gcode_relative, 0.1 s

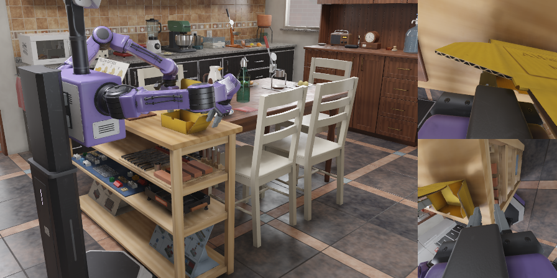R 535 -216 78, 0 50 -87, 0 -87 -50, 31. L 535 91 77, 1 0 -100, 0 -100 0, 0. Base. Camera -639 -1480 571, 64 70 -32, 74 -68 -1

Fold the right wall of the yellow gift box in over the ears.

G4 P0
